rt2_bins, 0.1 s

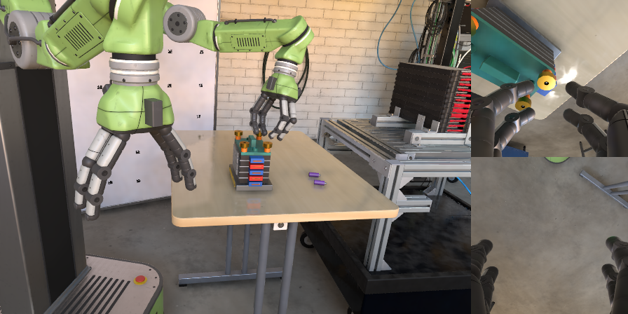R 410 -424 885, 0 0 -100, 61 79 0, 126, tips 18 -74 147, 18 74 147, -18 74 147, -18 -74 147. L 557 40 861, -16 -24 -96, 82 -58 1, 35, tips 18 26 147, 18 -26 146, -18 -25 146, -18 25 146. Base. Camera 606 -847 1099, -14 93 -33, 98 17 5

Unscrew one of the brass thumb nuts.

0 128 128 128 128 128 128 0 128 128 128 128 128 128 128 128 128 128 128 128 128 128 128 128 128 128 183 128 128 128 128 128 128 128 128 128 128 128 128 128 128 128
